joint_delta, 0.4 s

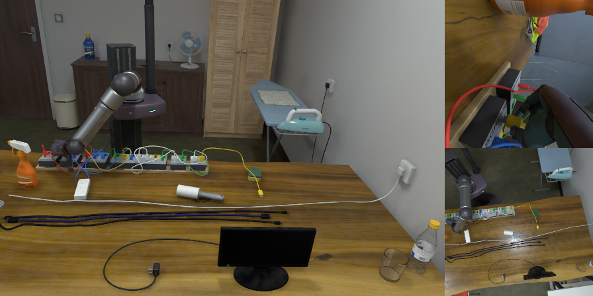R joints 21 77 -38 92 -20 55 68, 152 -372 831, -77 35 -53, -42 -91 1, 6, tips 13 33 124, 15 62 125, 7 45 63, -10 43 55, -22 42 51. Torso joints 735. Base. Camera 1828 -489 1647, -77 48 -43, 50 87 7

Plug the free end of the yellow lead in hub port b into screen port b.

R502501504497505506500494t506533484i507465483m500500499r500500500l501499501
